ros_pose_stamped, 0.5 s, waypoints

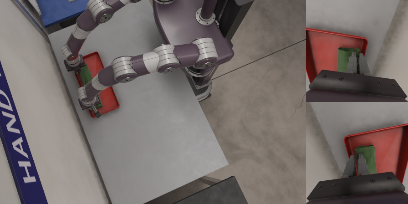R 598 -104 38, 10 0 -99, -99 0 -10, 13. L 600 111 35, 13 0 -99, 99 -1 13, 10. Base. Camera 402 517 1462, -7 -21 -98, -92 39 -1
right_pose: {position: {x: 0.5978, y: -0.1038, z: 0.0384}, orientation: {x: -0.705, y: 0.708, z: -0.037, w: 0.037}}
right_gripper: {position: 0.0134}
left_pose: {position: {x: 0.5998, y: 0.1108, z: 0.0355}, orientation: {x: 0.708, y: 0.704, z: 0.044, w: 0.047}}
left_gripper: {position: 0.0096}
base: {forward: 0.0000, left: 0.0000, turn_left: 0.000}

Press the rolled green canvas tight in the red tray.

right_pose: {position: {x: 0.5885, y: -0.1089, z: 0.0730}, orientation: {x: -0.705, y: 0.707, z: -0.038, w: 0.037}}
right_gripper: {position: 0.0174}
left_pose: {position: {x: 0.5976, y: 0.1116, z: 0.0564}, orientation: {x: 0.708, y: 0.704, z: 0.045, w: 0.046}}
left_gripper: {position: 0.0127}
base: {forward: 0.0004, left: 0.0000, turn_left: 0.000}
